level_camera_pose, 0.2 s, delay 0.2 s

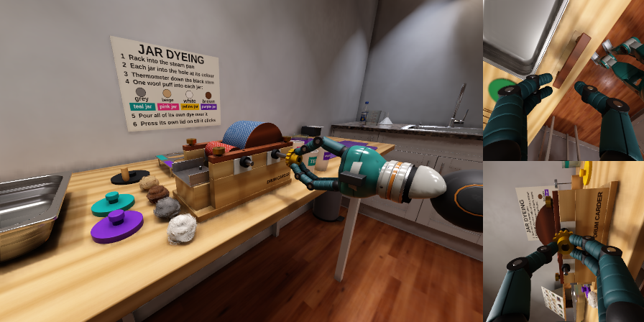R 131 109 365, -62 2 79, 1 100 -1, 15, tips 0 -15 145, 12 17 146, -12 17 146. L -401 21 40, -2 100 2, 92 3 -40, 33, tips 0 26 145, 12 -25 147, -12 -25 147. Base. Head -21 17. Camera 1083, 0 30 96, 100 0 0
R533527341438502579501600499015t500500500i500500500m500500500 L400505260498600502592503460033t500500500i500500500m500500500 B500500500 E500500

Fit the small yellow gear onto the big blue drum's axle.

R532527343438502579501600499000t500513495i500488496m500490496 L400505260498600502592503460034m500499500
